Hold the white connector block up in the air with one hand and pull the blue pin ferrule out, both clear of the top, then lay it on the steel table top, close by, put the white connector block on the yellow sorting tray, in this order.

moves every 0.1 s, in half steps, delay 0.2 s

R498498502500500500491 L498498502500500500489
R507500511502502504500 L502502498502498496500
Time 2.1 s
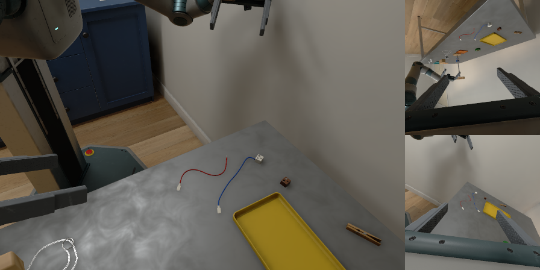C544 R453596317575540553565470430128e348622318 L532582434479534408597500478128e489607536

R523506526507506507481 L509508489505496489487
R547514548512512517500 L520518476508494479500
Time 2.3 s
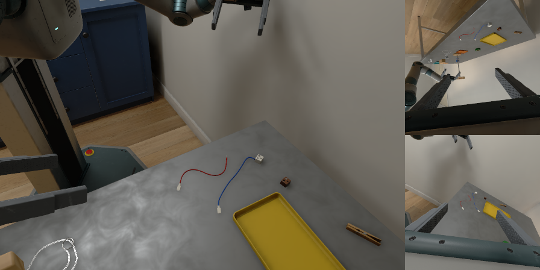C544 R453596317575540553565470430119e348622319 L532582434479534408597500478117e489607536

R571524567516518525491 L530526463511494471489
R591532584521524532500 L541536452512496461500
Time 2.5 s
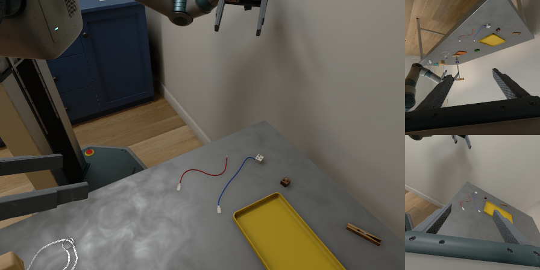C544 R455596319575541552565473429109e348622318 L533583433481536408598497479105e489607536

R604536592524530536491 L552544441513500452489
R610538598524534536500 L558550434515504444500
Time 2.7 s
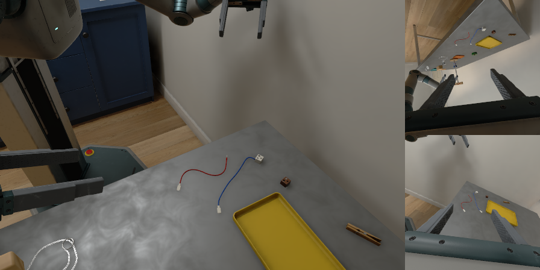C544 R460598323574544551563481425100e349621317 L535585430485539409598491480094e489606535

R614540599524536536490 L562552432514508440488
R616542597524536536500 L562554432512512439500
